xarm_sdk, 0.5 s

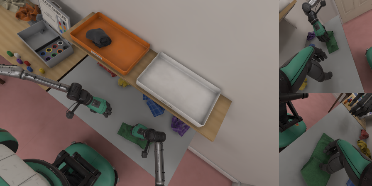R 475 -188 42, 2 -14 -99, -12 98 -14, 36, tips 15 21 124, 21 72 125, 4 72 125, -12 73 122, -28 75 110. L 434 56 141, -1 0 -100, -34 94 0, 49, tips 15 -15 124, 21 -79 126, 4 -79 126, -13 -80 122, -27 -82 109. Base. Camera 322 -179 978, 38 15 -91, 58 -81 11
right.set_servo_cartesian([474.6, -187.9, 41.6, -172.0, 0.2, -173.2])
right.set_gripper_position(320)
right.move_thumb(14.9, 21.1, 124.2)
right.move_index(20.8, 72.2, 125.4)
right.move_middle(3.9, 72.4, 125.1)
right.move_ring(-12.2, 72.8, 122.0)
right.move_little(-27.7, 75.1, 109.5)
left.set_servo_cartesian([433.8, 56.4, 141.5, 179.9, -0.5, -160.1])
left.set_gripper_position(437)
left.move_thumb(14.7, -14.8, 124.3)
left.move_index(20.6, -79.1, 125.7)
left.move_middle(4.2, -79.2, 125.7)
left.move_ring(-12.7, -79.8, 121.5)
left.move_little(-27.4, -82.3, 109.4)
base.move(0.0, 0.0, 0.0)

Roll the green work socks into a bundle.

right.set_servo_cartesian([471.9, -208.7, 82.0, -187.5, 0.5, -178.7])
right.set_gripper_position(383)
right.move_thumb(15.0, 17.8, 124.1)
right.move_index(20.8, 75.6, 125.4)
right.move_middle(4.0, 75.9, 125.0)
right.move_ring(-12.1, 76.2, 121.9)
right.move_little(-27.6, 78.2, 109.4)
left.set_servo_cartesian([433.6, 56.2, 141.6, 179.8, -0.5, -160.1])
left.set_gripper_position(440)
left.move_thumb(14.8, -14.5, 124.3)
left.move_index(20.6, -79.2, 125.7)
left.move_middle(4.2, -79.3, 125.7)
left.move_ring(-12.7, -79.6, 121.5)
left.move_little(-27.3, -82.4, 109.4)
base.move(0.0, -0.1, 0.0)
